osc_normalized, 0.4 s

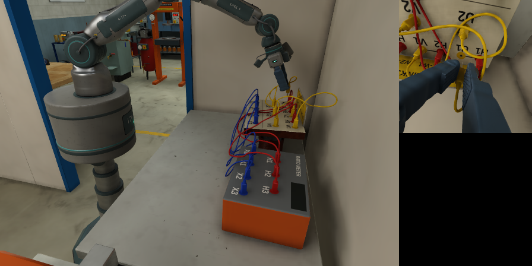R 827 -52 227, 37 -10 -92, 33 94 3, 11. Base. Camera 503 -1032 532, -2 89 -46, 100 1 -2

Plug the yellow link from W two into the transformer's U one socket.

[0.018, -0.016, -0.184, 0.000, 0.000, 0.000, 1.00, 0.000, 0.000, 0.000]
